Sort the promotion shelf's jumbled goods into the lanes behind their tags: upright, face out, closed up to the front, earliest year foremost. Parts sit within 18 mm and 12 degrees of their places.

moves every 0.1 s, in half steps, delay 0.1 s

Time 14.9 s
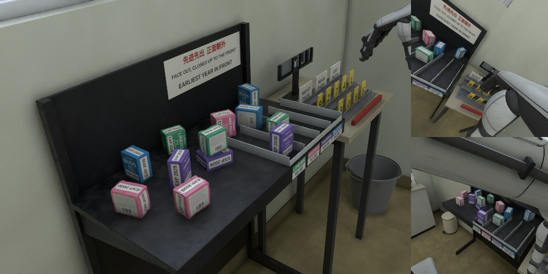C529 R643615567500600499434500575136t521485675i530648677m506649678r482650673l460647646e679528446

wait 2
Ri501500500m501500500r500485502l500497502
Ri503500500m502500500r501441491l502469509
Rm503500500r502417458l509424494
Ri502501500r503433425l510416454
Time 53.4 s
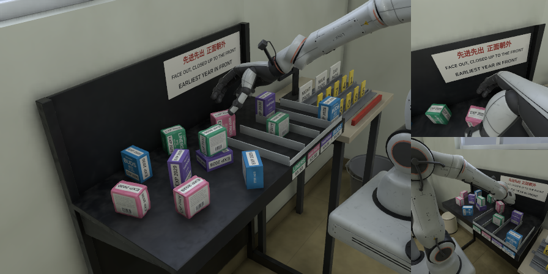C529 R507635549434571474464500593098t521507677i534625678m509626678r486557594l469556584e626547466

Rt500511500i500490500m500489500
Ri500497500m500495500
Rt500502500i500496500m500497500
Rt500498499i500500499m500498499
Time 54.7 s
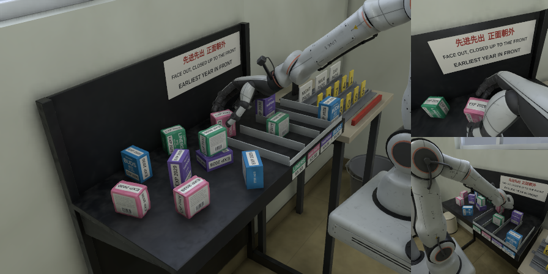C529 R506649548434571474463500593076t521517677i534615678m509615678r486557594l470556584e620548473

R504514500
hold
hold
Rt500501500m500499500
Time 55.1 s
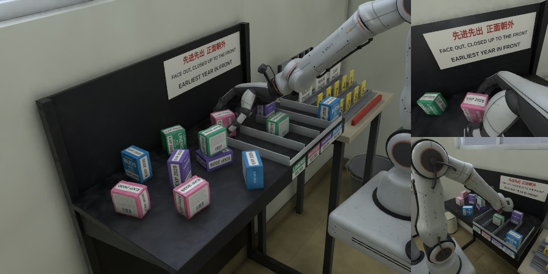C529 R506651548434570474463499593076t521518676i534615678m509615678r486557594l470556584e619548474

Rt500506500i500494500m500494500
Rt500512500i500488500m500488500
Rt500512500i500488500m500488500
Rt500510500i500490500m500490500
Rt500507500i500496500m500495500
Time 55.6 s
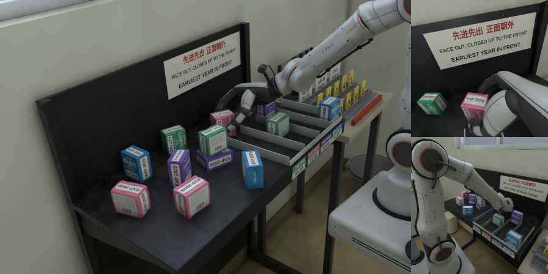C529 R506651548434570474463499593052t521529676i534602678m509602678r486557594l470556584e619548474

Rt500501500i500497500m500497500
Rt500502500
Rm500498500r500500499
Rt500506499i499497500m500496499r500500497l500500497
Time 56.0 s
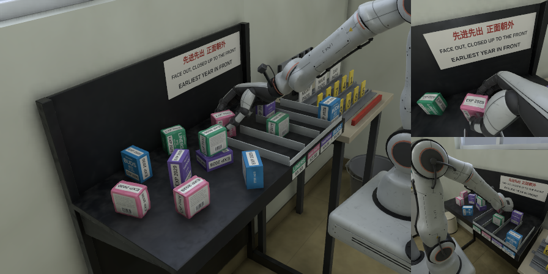C529 R506651548434570474463499593046t521532677i534599678m509599678r486557594l470556584e619548474

Rt501510498i499494499m500494498r500500496
R500484500499500498500m500494498r500500496l501501496
R502462499500498496500r500500496l501501496
R504450498503498492500t500504500m500498500r500500496
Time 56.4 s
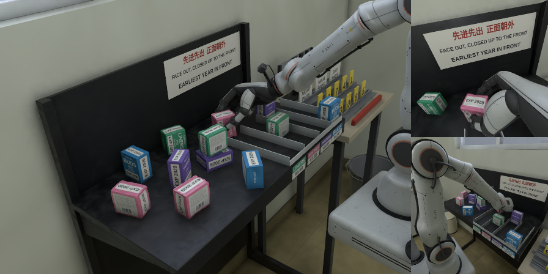C529 R506649548435571474463500593037t522537676i533596677m509595677r486557589l470557580e621548472

R506456499506496489500t500502500i500499500r499501496l500501497
R505462502508494488500t500501500m500499500r499501497l500501497
R506470504507494486500t500501500m500499500r499502498l500500499
R506474504508494483500t500501500r500501501l500499501
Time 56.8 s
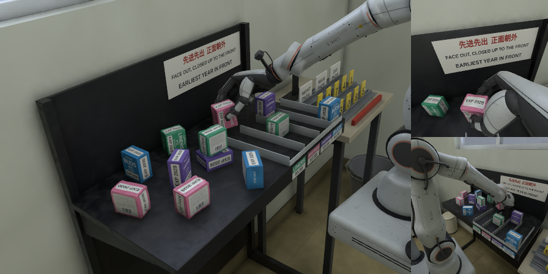C529 R507641548442577475460499592038t521536676i533596678m509595677r486558585l470558576e624547468

R508476503509494481500t500501500i500499500r500500503l501499503
R510480502510492478500m500499500r500499504l501499504
R512484501513492474500t500501500r500499504
R512486501514490472500l500499502
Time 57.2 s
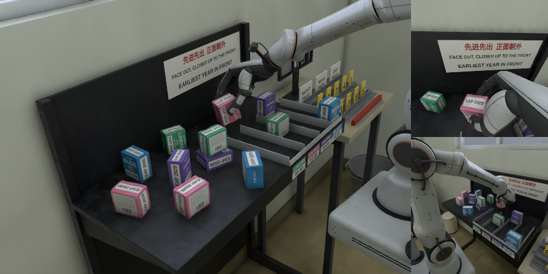C529 R509637549455586478455500590040t521534677i533596678m509595678r486558588l470556580e625547467

R512486501516488468500r500500502l500500502
R514488502520486462500r500500502
R516486501525486458500
R518486501528484454500l501500501
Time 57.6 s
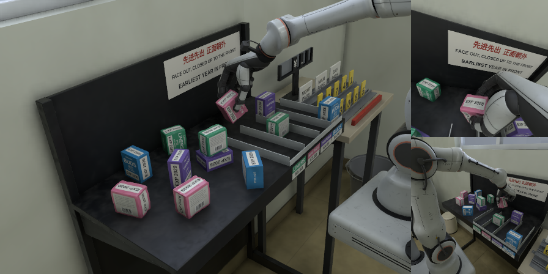C529 R513635550480597488448500585041t521534677i533596678m509595678r486557591l469556582e624547468

R520486500533482452500
R522486499538480448500r500500501
R523488498542478443500
R526490499545478444500
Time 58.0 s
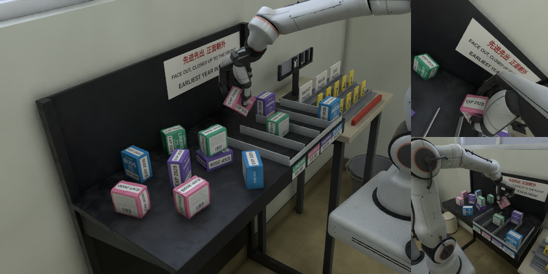C529 R520632552515598513437499578041t521534677i533596678m509595678r486557592l470556583e621547469

R528492498547480448500
R527494496544480451500
R523496496538482458500
R516498497523490474500
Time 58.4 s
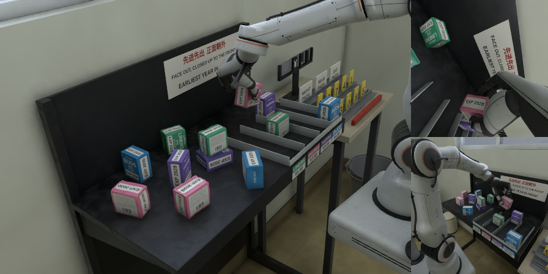C529 R526629553543577547426500568041t521534677i533596678m509595678r486557592l470556583e619547469

R508500498
hold
hold
hold
